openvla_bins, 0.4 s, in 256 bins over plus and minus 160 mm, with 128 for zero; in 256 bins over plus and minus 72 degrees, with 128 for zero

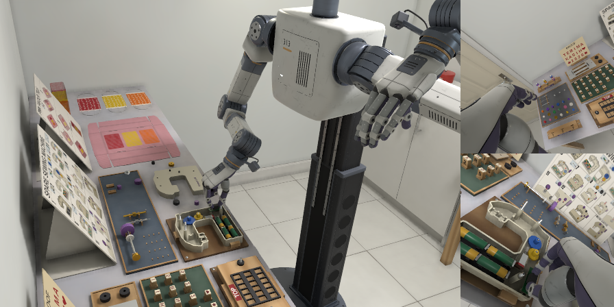R -48 162 1392, -4 88 47, -93 14 -35, 4, tips 15 33 124, 16 59 125, 7 45 63, -10 43 56, -22 41 51. L 277 -43 781, -4 88 48, 85 -22 48, 96, tips 15 12 123, 21 -106 124, 4 -106 125, -13 -107 122, -28 -104 102. Base. Camera 859, 4 -88 -48

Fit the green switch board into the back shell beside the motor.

128 134 131 128 128 128 0 128 128 128 128 128 128 128 128 128 128 128 128 128 128 128 128 128 128 128 128 128 255 128 128 128 128 128 128 128 128 128 128 128 128 128 128 128 128 128 128
